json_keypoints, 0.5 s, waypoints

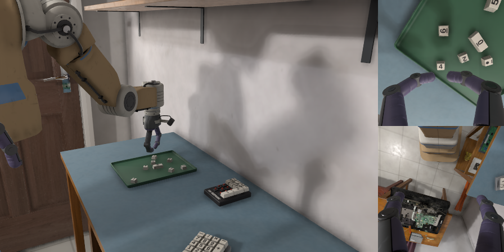R 283 26 335, 0 0 -100, 0 100 0, 126, tips 0 -74 146, 0 74 147. L -181 691 38, 0 0 -100, 48 -88 0, 18, tips 0 17 130, 0 -17 130. Base. Camera 740 -11 514, -68 66 -31, 70 72 0
{"right": {"points": [283.4, 25.7, 455.4, 283.1, -47.5, 335.6, 283.1, 98.6, 335.3], "thumb": [0.0, -74.4, 146.1], "index": [0.0, 73.6, 146.7]}, "left": {"points": [-180.8, 691.0, 158.3, -172.1, 674.7, 38.2, -190.2, 707.8, 38.3], "thumb": [0.0, 17.3, 130.0], "index": [0.0, -17.0, 130.4]}, "base": [0.0, 0.0, 0.000]}

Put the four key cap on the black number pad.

{"right": {"points": [283.2, 25.8, 455.5, 283.0, -47.4, 335.7, 283.0, 98.7, 335.4]}, "left": {"points": [-178.1, 691.8, 131.4, -169.8, 675.3, 11.3, -187.6, 708.6, 11.5], "thumb": [0.0, 17.2, 130.8], "index": [0.0, -16.4, 130.3]}}
